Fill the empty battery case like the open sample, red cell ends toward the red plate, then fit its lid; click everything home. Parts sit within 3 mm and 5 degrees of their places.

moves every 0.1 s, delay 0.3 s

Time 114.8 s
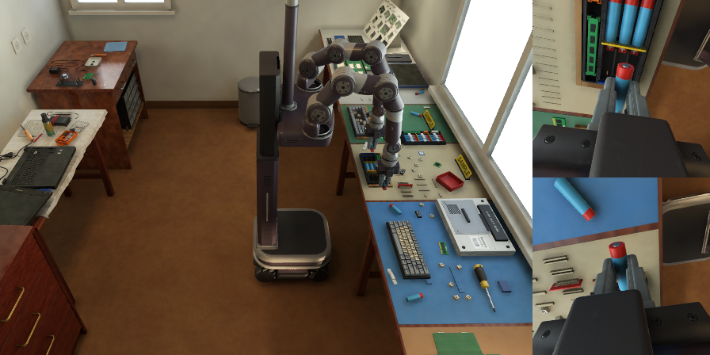C541 R640836619500600500400500497017e620712624 L638836690500600500400500498017e621712698

R516499502 L500520502500499500500
R515499502 L501525501
R509499501 L500523501
L499515501
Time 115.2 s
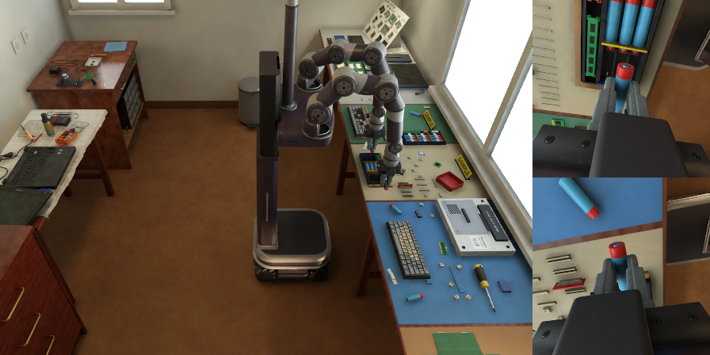C541 R643837619500600499400500497017e620713624 L638839690500600500400500497017e622714698

L499506501
hold
R499499501
hold
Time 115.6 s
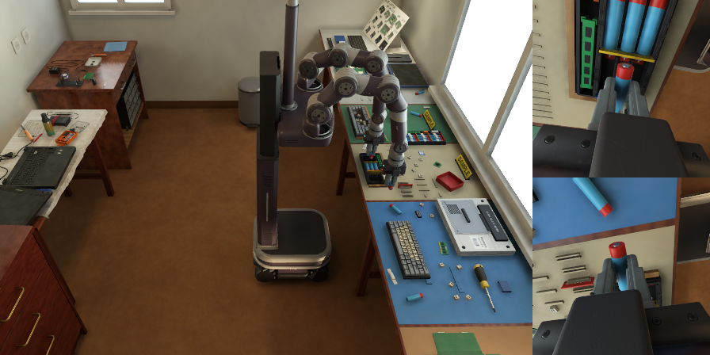C541 R647837619500600499400500497017e622714625 L639848690500600500400500497017e624723697

hold
hold
hold
hold
hold
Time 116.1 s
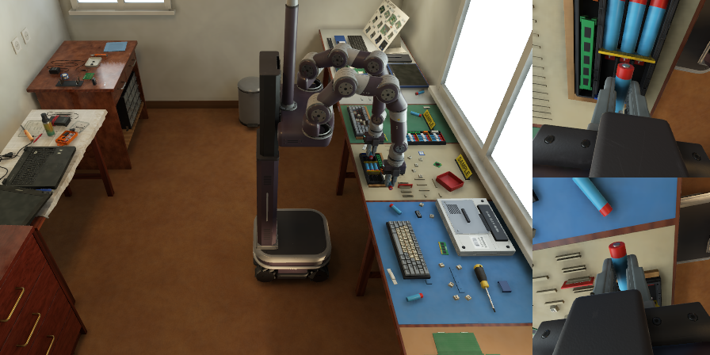C541 R647837619500600499400500497017e622714625 L639848690500600500400500497017e625723697

R500499502 L499501500
L498503500
R499499501 L498505501
L499505501
L499505501
L499505501
L499505500
